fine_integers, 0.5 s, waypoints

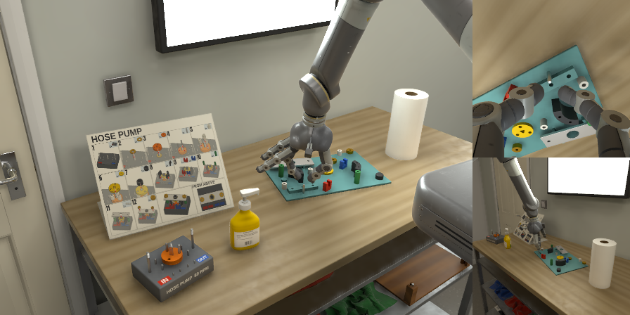R 615 61 902, 17 -2 -99, 65 76 9, 17, tips 0 -21 176, 30 124 158, 0 19 178, -30 124 157. Base. Camera -308 716 1535, 80 -38 -46, -44 -90 -1
61479,6107,90177,10424,27888,534,1698,0,-2128,17604,3034,12408,15761,0,1901,17831,-3034,12448,15700,0,0,0

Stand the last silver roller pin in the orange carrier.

61518,6134,87284,10432,27888,540,1657,0,-2119,17611,3034,12541,15713,0,1890,17836,-3034,12433,15723,2,0,-4
